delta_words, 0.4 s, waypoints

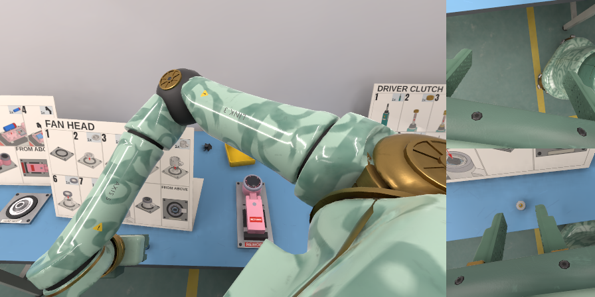R -206 490 191, 0 88 48, 100 -1 2, 36. L -367 363 17, 11 90 42, 93 5 -36, 110. Base. Head -48 44. Camera 584, 0 69 72, 100 0 0

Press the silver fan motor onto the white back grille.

R left 5 down 65 away 26 tipaway 0 L right 0 B500500500 E501500
